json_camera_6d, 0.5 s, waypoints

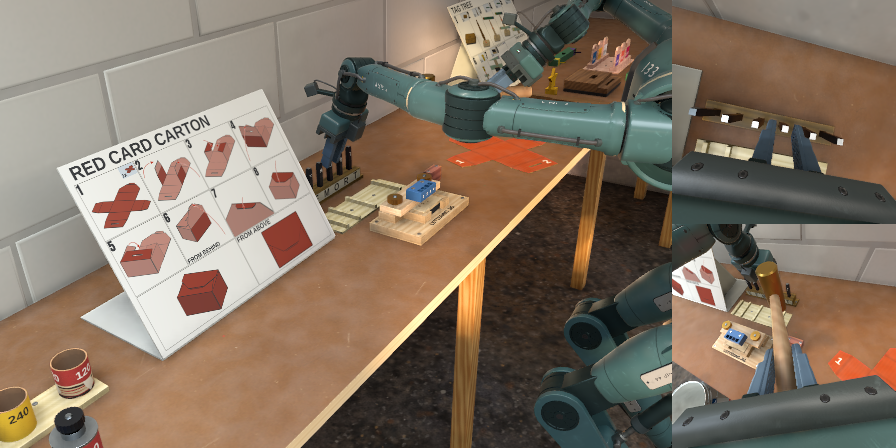R 304 -265 1361, -72 60 35, 3 -47 88, 23. L -11 -139 1409, -27 73 63, 58 -39 71, 22. Base. Camera 613, -4 -88 -47
{"right": {"position": [0.304, -0.265, 1.361], "rotation": [-0.692, -0.647, -0.321, 0.033, -0.473, 0.880], "gripper": 0.023}, "left": {"position": [-0.011, -0.139, 1.409], "rotation": [-0.767, -0.555, 0.321, 0.583, -0.394, 0.710], "gripper": 0.022}, "base": [0.000, 0.000, 0.000]}

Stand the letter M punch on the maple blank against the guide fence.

{"right": {"position": [0.305, -0.268, 1.359], "rotation": [-0.674, -0.661, -0.330, 0.034, -0.474, 0.880], "gripper": 0.000}, "left": {"position": [-0.034, -0.145, 1.376], "rotation": [-0.766, -0.557, 0.320, 0.583, -0.394, 0.710], "gripper": 0.022}, "base": [0.000, 0.000, 0.000]}
